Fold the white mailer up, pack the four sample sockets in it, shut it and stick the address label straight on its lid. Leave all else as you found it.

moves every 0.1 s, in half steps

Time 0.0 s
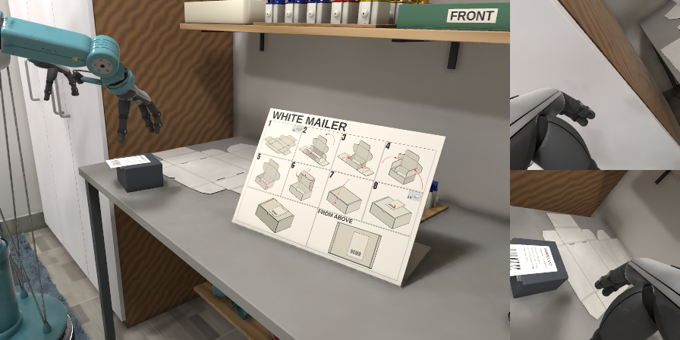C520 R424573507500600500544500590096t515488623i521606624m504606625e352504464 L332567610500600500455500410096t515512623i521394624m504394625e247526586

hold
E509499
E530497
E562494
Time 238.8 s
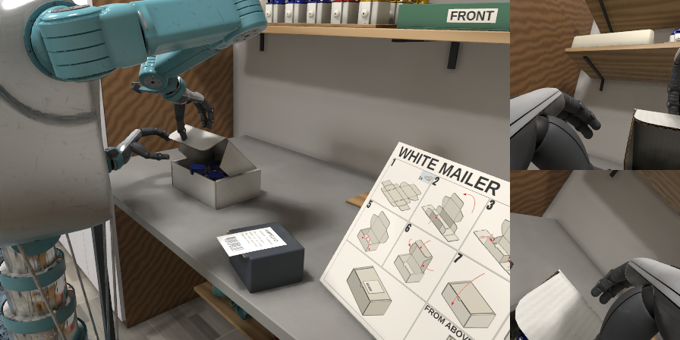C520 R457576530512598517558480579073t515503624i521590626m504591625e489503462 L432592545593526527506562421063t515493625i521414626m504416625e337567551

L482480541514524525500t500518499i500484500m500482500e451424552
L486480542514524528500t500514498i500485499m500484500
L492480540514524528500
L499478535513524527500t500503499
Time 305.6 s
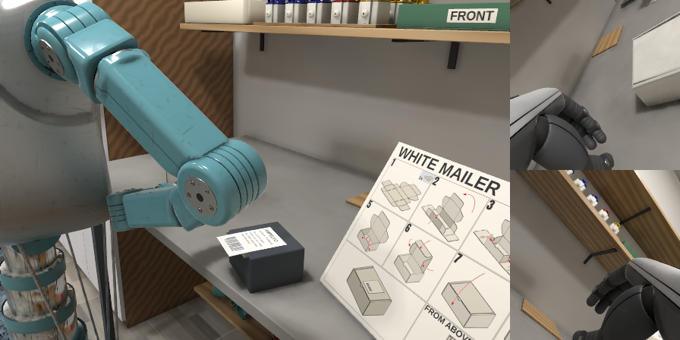C520 R487592451574553541546415526035t515522624i521572625m504572625e486556378 L432585591509600499401509513014t516468623i521440624m504437624e346508573

R501502476
Li500494502
hold
hold
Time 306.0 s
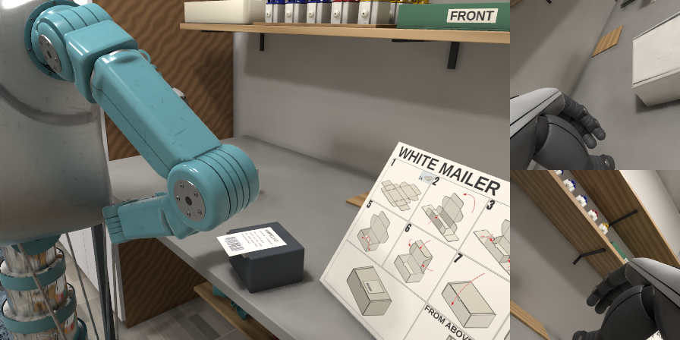C520 R487592448577550541544413523035t515522624i521572625m504572625e484557377 L432585591509600499401509513021t515471624i521435626m504435625e346508573

B496499498
B484495491
R499500499 B468491483
B456489477
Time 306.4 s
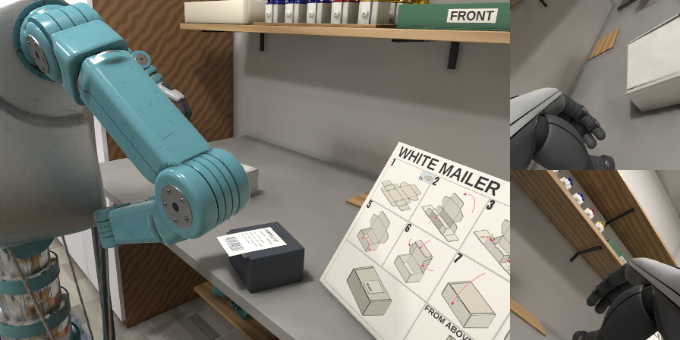C520 R484592440578550538545413522035t515522624i521572625m504572625e479557368 L433586584508600498402509515021t515471624i521435626m504435625e346508567

B453489476
B460490479
B473493485
hold
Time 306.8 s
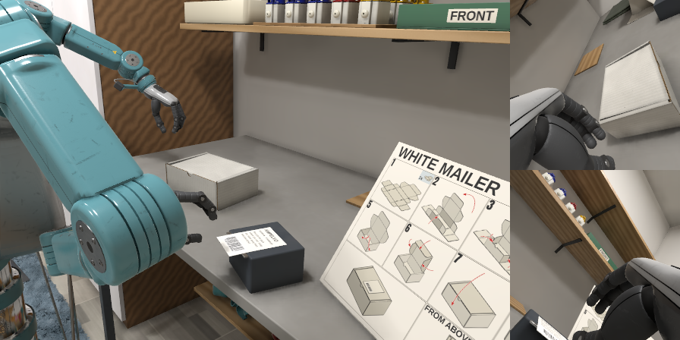C520 R474592417580550534546413519035t515522624i521572625m504572625e465557347 L432585564509600498403509521021t515471624i521435626m504435625e344508554

hold
hold
hold
hold
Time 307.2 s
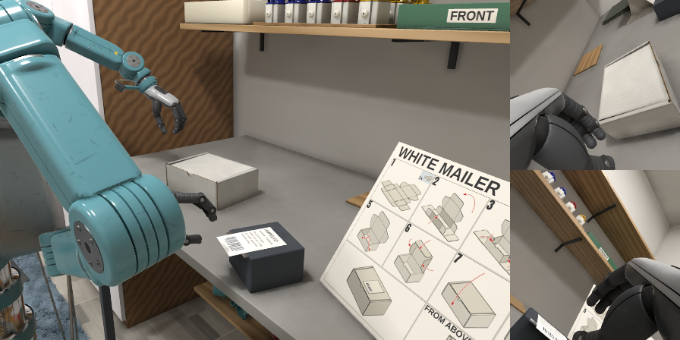C520 R474592418580550533546413519035t515522624i521572625m504572625e465557347 L432585565508600498403509521021t515471624i521435626m504435625e344508554

hold
hold
R506524502501500498500e488512498
R512548502501500496500e474524497
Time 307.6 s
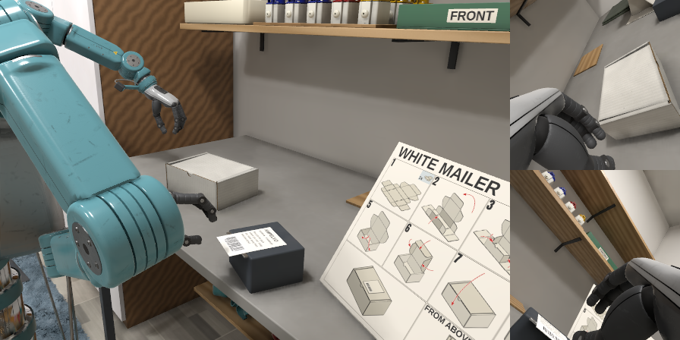C520 R475594418580549534545413519035t515522624i521572625m504572625e464558347 L432585565508600498403509521021t515471624i521435626m504435625e344508554

R512562502501500496500e466532498
R512556502e467530499
R507536501501500498500e478518498
hold
